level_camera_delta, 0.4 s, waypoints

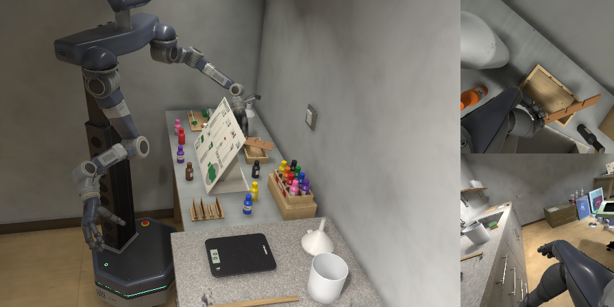R -328 926 928, 72 64 -25, -33 0 -94, 96, tips 15 -12 123, 21 106 124, 4 106 125, -13 107 122, -28 104 102. L 131 981 1707, 5 43 -90, -22 -88 -43, 0, tips 15 -38 125, 24 -52 126, 7 -53 125, -10 -42 57, -22 -41 52. Base. Camera 1067, 3 54 84, 100 -6 0

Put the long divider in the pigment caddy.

R501500500t500500500 L547489505511525480501t500492498i499505498m500503499r500500500l500500500 B500500500
